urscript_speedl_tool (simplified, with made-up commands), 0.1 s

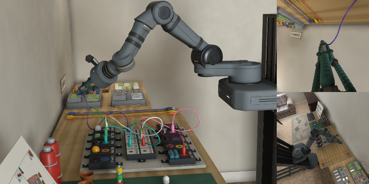R -261 357 1707, -67 50 56, 4 77 -64, 15. Camera 515, -1 21 98, 100 3 0

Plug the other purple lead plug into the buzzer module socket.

speedl(in_tool([-0.006, 0.045, -0.166, -0.21, 0.01, 0.73]), a=5)
rq_move(255)
